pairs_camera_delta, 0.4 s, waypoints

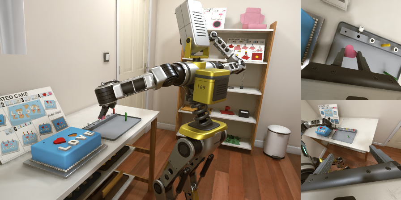R 283 -334 1459, -79 61 1, -15 -21 97, 110. L -293 93 1234, -44 84 33, 25 -24 94, 37. Base. Camera 527, 4 -97 -26

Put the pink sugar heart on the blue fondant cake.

R: position x=+0 y=+0 z=+0 | L: position x=-48 y=+12 z=-142 rotation rx=+0.3 ry=-11.1 rz=-3.0 grip=-10 | base forward=+0 left=+0 turn_left=+0.0
